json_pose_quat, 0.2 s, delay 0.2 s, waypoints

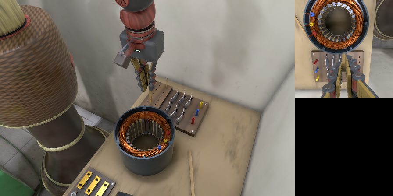R 441 -317 273, 8 8 -99, -71 71 0, 6. Camera 335 -710 684, 16 63 -76, 95 -29 -4
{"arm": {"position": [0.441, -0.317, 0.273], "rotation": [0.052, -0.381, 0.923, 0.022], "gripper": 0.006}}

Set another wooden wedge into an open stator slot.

{"arm": {"position": [0.427, -0.337, 0.209], "rotation": [0.047, -0.479, 0.876, 0.023], "gripper": 0.000}}
